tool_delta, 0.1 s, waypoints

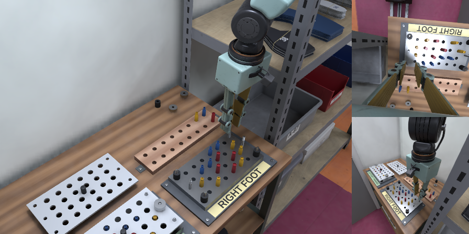R 174 735 784, -3 100 5, -75 1 -66, 30. Base. Camera 1688, 1 68 74, 100 -1 0

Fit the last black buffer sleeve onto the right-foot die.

R403520515500497500501 B500500500
